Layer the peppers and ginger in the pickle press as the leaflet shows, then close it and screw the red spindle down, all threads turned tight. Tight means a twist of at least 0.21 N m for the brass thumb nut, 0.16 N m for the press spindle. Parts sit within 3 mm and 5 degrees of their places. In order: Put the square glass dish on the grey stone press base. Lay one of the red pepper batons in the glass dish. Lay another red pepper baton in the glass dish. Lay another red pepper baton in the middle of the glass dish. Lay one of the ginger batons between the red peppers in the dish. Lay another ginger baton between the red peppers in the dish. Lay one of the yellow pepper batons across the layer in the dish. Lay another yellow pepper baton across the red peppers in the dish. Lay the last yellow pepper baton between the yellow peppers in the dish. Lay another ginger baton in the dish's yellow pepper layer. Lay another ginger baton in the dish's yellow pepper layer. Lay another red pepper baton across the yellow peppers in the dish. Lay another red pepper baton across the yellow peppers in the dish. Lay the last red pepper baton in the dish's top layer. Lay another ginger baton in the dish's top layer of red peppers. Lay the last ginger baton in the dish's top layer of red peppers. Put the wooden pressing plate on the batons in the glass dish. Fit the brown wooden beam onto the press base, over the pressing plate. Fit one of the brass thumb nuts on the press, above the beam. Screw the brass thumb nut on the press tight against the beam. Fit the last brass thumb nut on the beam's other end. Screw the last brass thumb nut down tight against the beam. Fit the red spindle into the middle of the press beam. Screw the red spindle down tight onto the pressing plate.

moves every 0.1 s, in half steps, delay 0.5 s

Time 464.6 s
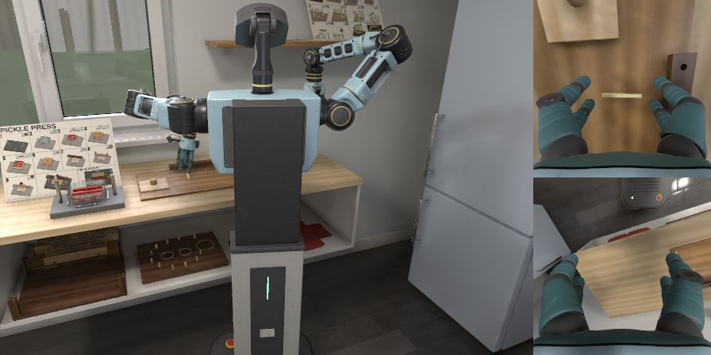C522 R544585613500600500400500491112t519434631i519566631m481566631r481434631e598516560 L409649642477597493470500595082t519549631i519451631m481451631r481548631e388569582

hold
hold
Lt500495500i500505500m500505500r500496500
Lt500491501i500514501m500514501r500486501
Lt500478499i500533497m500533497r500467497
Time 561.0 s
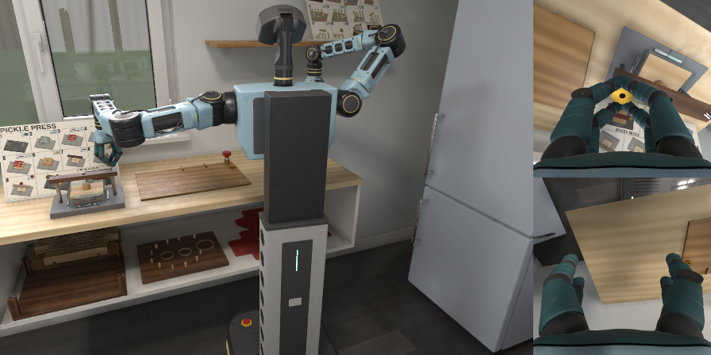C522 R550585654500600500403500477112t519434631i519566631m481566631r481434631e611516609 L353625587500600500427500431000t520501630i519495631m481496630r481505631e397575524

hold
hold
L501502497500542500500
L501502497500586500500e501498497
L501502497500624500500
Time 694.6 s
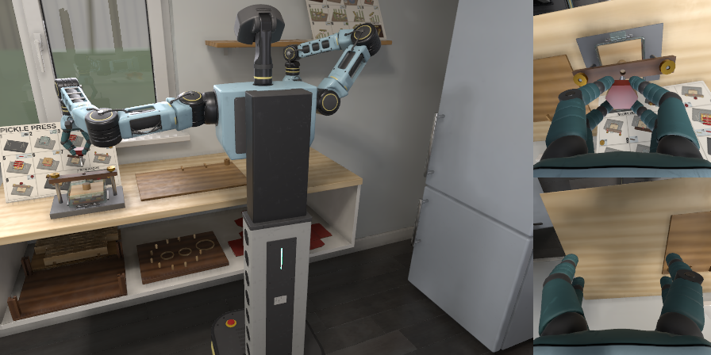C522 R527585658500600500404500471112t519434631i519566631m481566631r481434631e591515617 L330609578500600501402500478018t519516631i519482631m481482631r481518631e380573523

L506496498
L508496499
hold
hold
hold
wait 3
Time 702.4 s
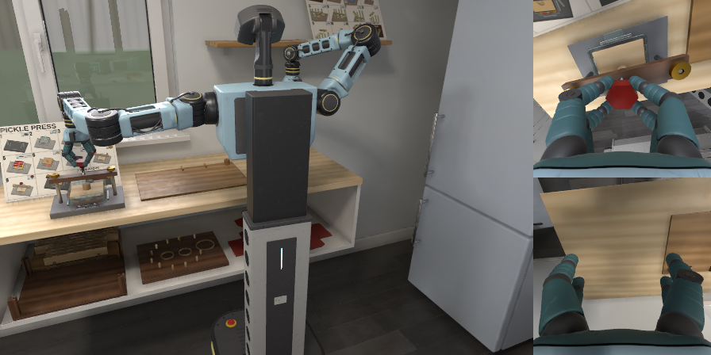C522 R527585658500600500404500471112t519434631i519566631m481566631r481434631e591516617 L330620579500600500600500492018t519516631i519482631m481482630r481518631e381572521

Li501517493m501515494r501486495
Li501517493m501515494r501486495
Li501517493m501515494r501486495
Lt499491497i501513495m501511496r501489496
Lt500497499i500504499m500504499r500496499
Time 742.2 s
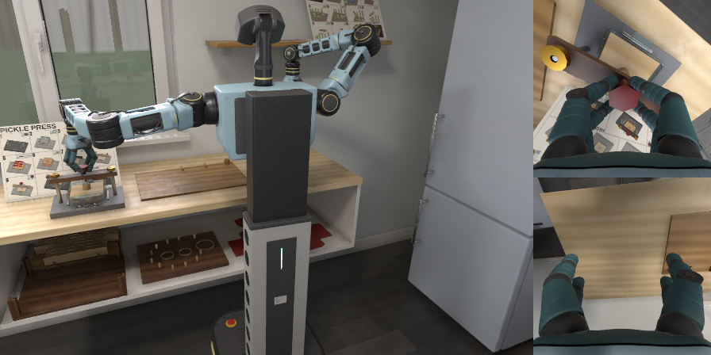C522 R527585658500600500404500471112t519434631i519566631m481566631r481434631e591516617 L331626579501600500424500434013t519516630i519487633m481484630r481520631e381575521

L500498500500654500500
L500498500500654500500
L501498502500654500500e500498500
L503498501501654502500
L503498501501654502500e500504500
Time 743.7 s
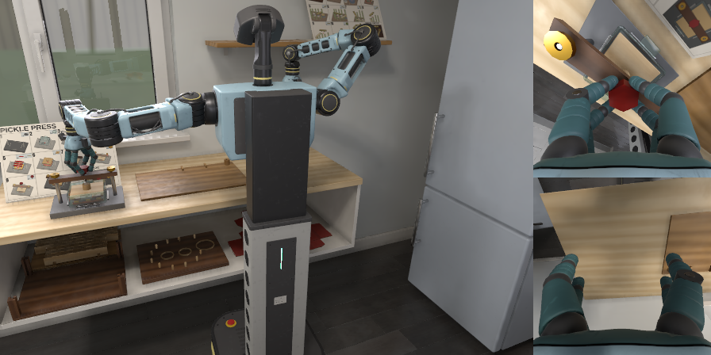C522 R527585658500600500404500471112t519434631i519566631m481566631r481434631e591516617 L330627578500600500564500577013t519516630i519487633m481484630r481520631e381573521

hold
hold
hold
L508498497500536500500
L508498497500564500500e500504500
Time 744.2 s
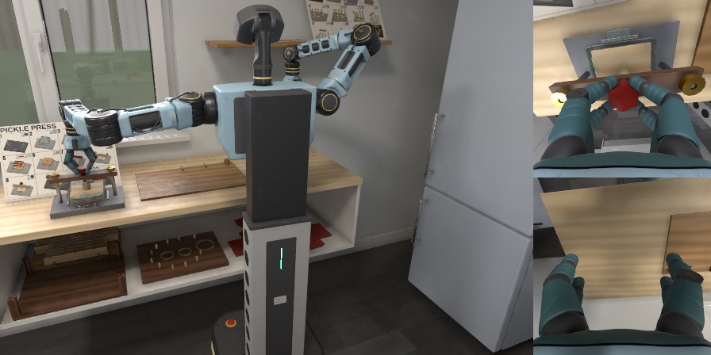C522 R527585658500600500404500471112t519434631i519566631m481566631r481434631e591516617 L330627578500600500598500521013t519516630i519487633m481484630r481520631e381572521

L508498497500566500500
hold
hold
hold
hold
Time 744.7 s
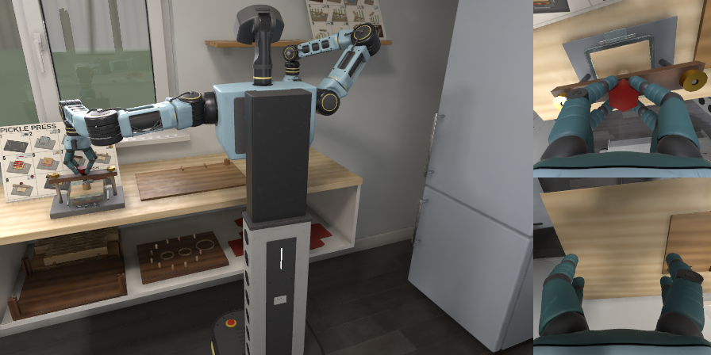C522 R527585658500600500404500471112t519434631i519566631m481566631r481434631e591516617 L330627579499600500599501513013t519516630i519487633m481484630r481520631e381572521

hold
L508498497499528498500
L508498497499550498500
L508498497499550498500
hold
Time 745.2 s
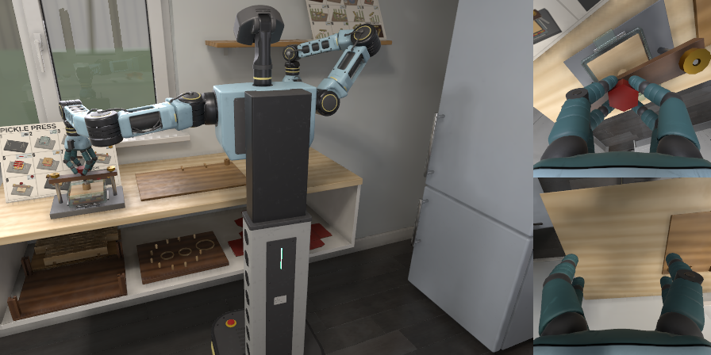C522 R527585658500600500404500471112t519434631i519566631m481566631r481434631e591516617 L330627579499600500599501488013t520516630i519487633m481484630r481519631e381573521

hold
hold
L508498497500504500500
hold
hold
L508498497500494500500i500522490r500484494
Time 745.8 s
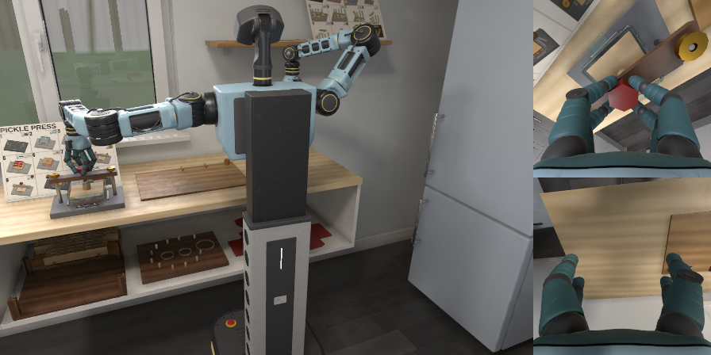C522 R527585658500600500404500471112t519434631i519566631m481566631r481434631e591516617 L330627579500600500595500468013t520516630i519487633m481484630r481519631e381572521

L508498497500488500500t499498499i500513493m500507497r500491496
L508498497500482500500t499507501i500496498m500495500r500502499
L508498497500480500500t499514501i500485498m500487500r500511500
L506498498499484498500t499515502i500483499m500486501r500513501
L503496497t499511501i500484499m500486501r500513501
L501488497t499504500i500491499m500492500r500506500
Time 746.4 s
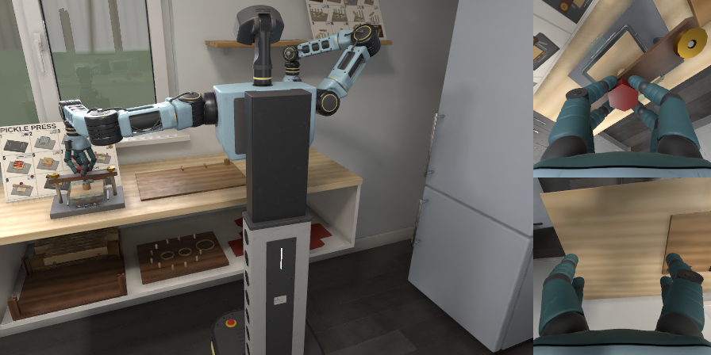C522 R527585658500600500404500471112t519434631i519566631m481566631r481434631e591516617 L330627579500600500594500466013t520516630i519487633m481485630r481518631e381572521

L502476499500498500500i500498500m500498500r500501500e499504503
L502458499t500499500e499506503
L505440496
L510424480i500501500
L519414456t500506500i500494500m500494500r500506500
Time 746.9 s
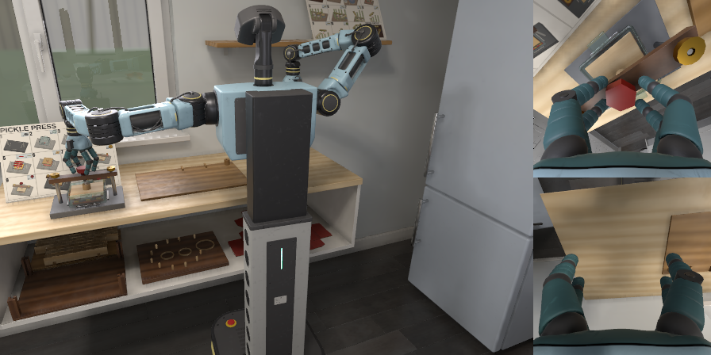C522 R527585658500600500404500471112t519434631i519566631m481566631r481434631e591516617 L331627578500600500597500476045t519531631i519470631m481470631r481530631e381572521

L531424424t500508500i500493500m500493500r500508500e536492450
L542438395e556482428
L546452383e569464417
L546460387e571456423
L536470409e563458443
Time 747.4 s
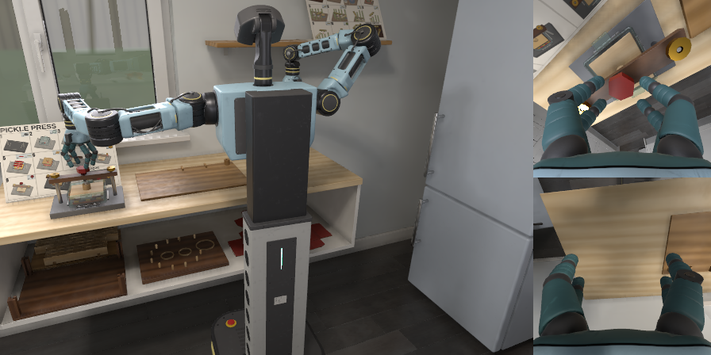C522 R527585658500600500404500471112t519434631i519566631m481566631r481434631e591516617 L331620578500600500597500476045t519530631i519469631m481469631r481530631e381572521

L527478436e544466462
L517486463e526478478
Le515486488
hold
hold
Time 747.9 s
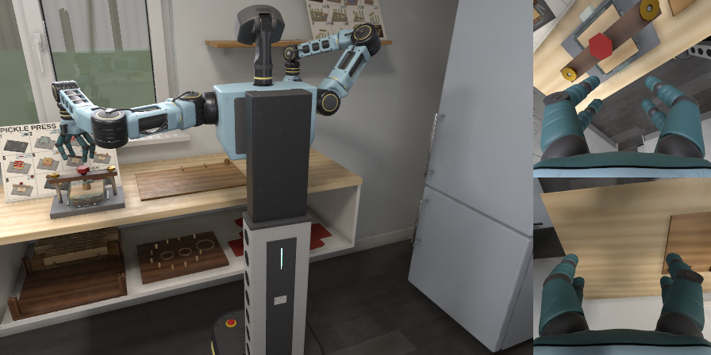C522 R527585657500600500404500471112t519434631i519566631m481566631r481434631e591516617 L338608559500600501597501476059t519538631i519463631m481463631r481538631e394568506

hold
hold
hold
hold
hold
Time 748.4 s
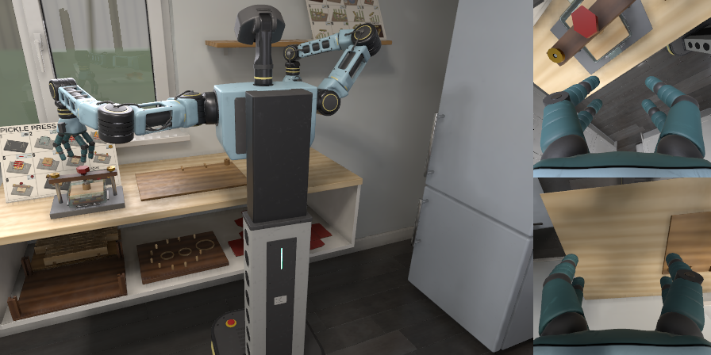C522 R527585658500600500404500471112t519434631i519566631m481566631r481434631e591516617 L340605553500600500597500477059t519538631i519463631m481463631r481538631e397565503

hold
hold
hold
hold
hold
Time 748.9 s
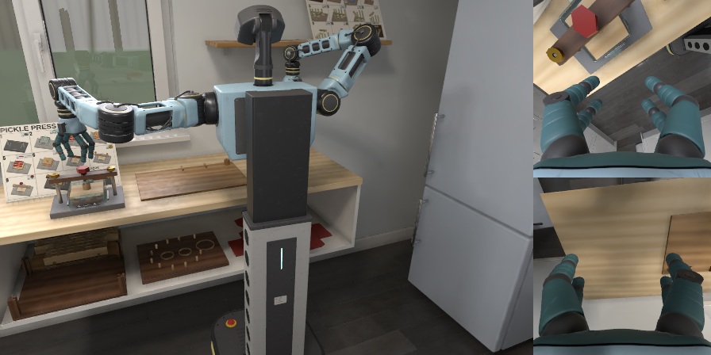C522 R527585658500600500404500471112t519434631i519566631m481566631r481434631e591516617 L340605553500600500597500477059t519538631i519463631m481463631r481538631e397564503

hold
hold
hold
hold
hold
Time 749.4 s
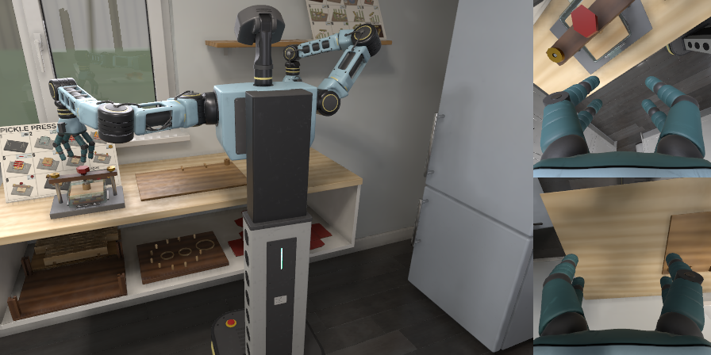C522 R527585658500600500404500471112t519434631i519566631m481566631r481434631e591516617 L340605553500600500597500477059t519538631i519463631m481463631r481538631e397564503

done
